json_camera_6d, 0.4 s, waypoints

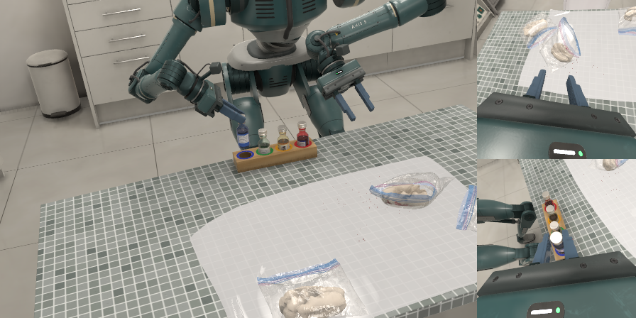R 3 -112 1430, 81 47 35, 9 48 -87, 23. L 301 -118 1334, 46 84 -29, -88 47 -5, 42. Base. Camera 745, -11 -87 -48
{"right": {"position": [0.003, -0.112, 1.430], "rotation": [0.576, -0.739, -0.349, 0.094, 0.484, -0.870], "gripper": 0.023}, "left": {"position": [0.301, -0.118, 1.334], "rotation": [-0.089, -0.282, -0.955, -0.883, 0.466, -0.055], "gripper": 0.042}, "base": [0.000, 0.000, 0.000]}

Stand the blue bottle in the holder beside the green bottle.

{"right": {"position": [0.004, -0.100, 1.438], "rotation": [0.577, -0.741, -0.343, 0.093, 0.477, -0.874], "gripper": 0.000}, "left": {"position": [0.301, -0.118, 1.334], "rotation": [-0.089, -0.281, -0.956, -0.884, 0.465, -0.055], "gripper": 0.042}, "base": [0.000, 0.000, 0.000]}
